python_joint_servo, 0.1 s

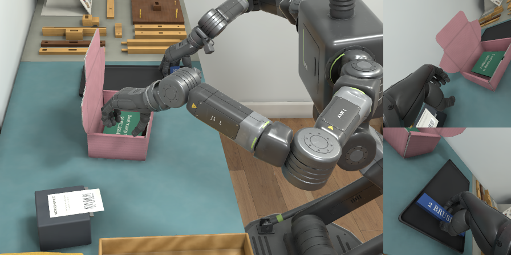R joints 58 72 -60 132 39 -77 60, 435 -298 800, 0 -12 -99, 100 -3 0, 27, tips 16 26 124, 24 69 125, 7 68 126, -10 40 62, -21 40 56. L joints 93 57 -73 97 87 -50 2, 600 211 953, 21 -16 -96, -76 59 -26, 40, tips 15 -19 124, 21 -74 125, 4 -75 125, -13 -75 121, -27 -77 109. Torso joints 193. Base. Camera 611 1386 1722, -12 -83 -55, -99 10 5
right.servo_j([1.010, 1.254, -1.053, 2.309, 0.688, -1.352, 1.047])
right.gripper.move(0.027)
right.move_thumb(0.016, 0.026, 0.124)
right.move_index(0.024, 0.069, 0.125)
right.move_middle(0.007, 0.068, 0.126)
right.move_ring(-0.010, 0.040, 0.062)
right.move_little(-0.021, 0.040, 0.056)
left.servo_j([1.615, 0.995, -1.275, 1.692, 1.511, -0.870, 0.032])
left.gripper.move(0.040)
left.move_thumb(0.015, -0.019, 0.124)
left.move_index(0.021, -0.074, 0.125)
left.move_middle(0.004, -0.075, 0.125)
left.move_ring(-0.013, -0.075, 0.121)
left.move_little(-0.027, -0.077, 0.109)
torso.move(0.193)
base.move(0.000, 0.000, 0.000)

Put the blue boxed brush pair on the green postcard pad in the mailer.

right.servo_j([1.038, 1.257, -1.032, 2.317, 0.734, -1.382, 1.028])
right.gripper.move(0.013)
right.move_thumb(0.016, 0.038, 0.121)
right.move_index(0.023, 0.062, 0.124)
right.move_middle(0.006, 0.060, 0.123)
right.move_ring(-0.010, 0.040, 0.059)
right.move_little(-0.021, 0.041, 0.054)
left.move_middle(0.004, -0.074, 0.125)
left.move_ring(-0.013, -0.074, 0.121)
left.move_little(-0.028, -0.077, 0.109)
